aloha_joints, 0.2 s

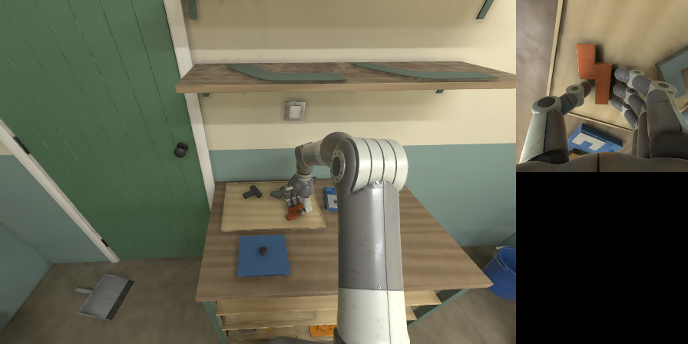R joints -4 39 5 88 -21 63 -38, 666 75 37, 0 0 -100, 86 50 0, 38, tips 0 -32 176, 30 30 178, 0 30 178, -30 30 178. Torso joints 654. Base. Camera 25 169 735, 77 11 -63, 14 -99 0
[-0.065, 0.677, 0.083, 1.536, -0.362, 1.093, -0.655, 0.25, 0.000, -0.032, 0.176, 0.030, 0.030, 0.178, 0.000, 0.030, 0.178, -0.030, 0.030, 0.178, 0.654, 0.000, 0.000, 0.000]

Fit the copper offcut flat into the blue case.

[-0.065, 0.685, 0.083, 1.540, -0.358, 1.077, -0.649, 0.26, 0.000, -0.032, 0.176, 0.030, 0.030, 0.177, 0.000, 0.030, 0.178, -0.030, 0.029, 0.178, 0.654, 0.000, 0.000, 0.000]
